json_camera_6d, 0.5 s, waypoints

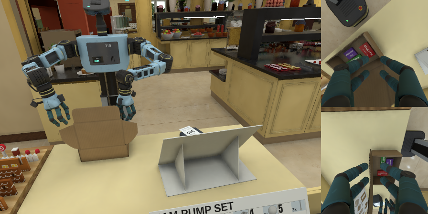R -459 64 908, 23 86 46, -14 -44 89, 25, tips 18 -21 131, 19 20 131, -19 21 131, -19 -20 131. L -187 58 1025, -6 92 38, 89 22 -40, 23, tips 18 20 131, 19 -19 130, -19 -19 130, -19 20 130. Base. Camera 1491, -3 -90 -44
{"right": {"position": [-0.459, 0.064, 0.908], "rotation": [-0.964, 0.266, -0.022, -0.142, -0.442, 0.886], "gripper": 0.025, "thumb": [0.018, -0.021, 0.131], "index": [0.019, 0.020, 0.131], "middle": [-0.019, 0.021, 0.131], "ring": [-0.019, -0.020, 0.131]}, "left": {"position": [-0.187, 0.058, 1.025], "rotation": [0.452, -0.314, 0.835, 0.890, 0.222, -0.399], "gripper": 0.023, "thumb": [0.018, 0.020, 0.131], "index": [0.019, -0.019, 0.130], "middle": [-0.019, -0.019, 0.130], "ring": [-0.019, 0.020, 0.130]}, "base": [0.000, 0.000, 0.000]}

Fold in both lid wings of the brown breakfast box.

{"right": {"position": [-0.457, 0.066, 0.903], "rotation": [-0.965, 0.262, -0.010, -0.126, -0.430, 0.894], "gripper": 0.025, "thumb": [0.018, -0.020, 0.131], "index": [0.019, 0.020, 0.131], "middle": [-0.019, 0.021, 0.131], "ring": [-0.019, -0.021, 0.131]}, "left": {"position": [-0.138, 0.013, 0.966], "rotation": [0.877, -0.064, 0.477, 0.460, 0.398, -0.794], "gripper": 0.025, "thumb": [0.018, 0.021, 0.132], "index": [0.019, -0.021, 0.131], "middle": [-0.019, -0.021, 0.131], "ring": [-0.019, 0.021, 0.131]}, "base": [0.000, 0.000, 0.000]}
